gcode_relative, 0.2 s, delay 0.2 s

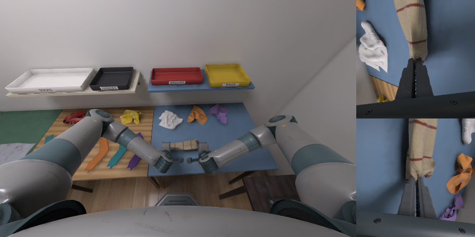R 479 -141 51, 67 0 -75, 75 1 67, 4. L 481 67 52, 66 0 -75, -75 0 -66, 3. Base. Head 0 52. Camera 131 -1 807, 62 0 -79, 0 -100 0

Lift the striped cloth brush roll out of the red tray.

T1 G91 G1 X-3.4 Y0.0 Z-1.9 A0.1 B-2.0 C0.0 S0.0
T2 G91 G1 X-2.9 Y0.3 Z-2.4 A0.0 B-2.0 C0.0 S0.0
